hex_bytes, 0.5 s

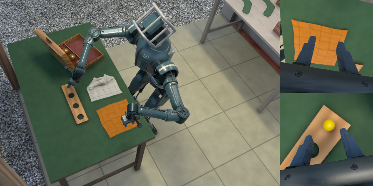R -397 1659 1180, -45 89 12, 24 0 97, 51. L 51 1510 782, -4 100 8, -90 -1 -44, 40. Base. Camera 1748, 6 83 56, 100 -8 0

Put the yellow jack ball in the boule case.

80E84DAB3800800800A41800800800800800800A2C800800800
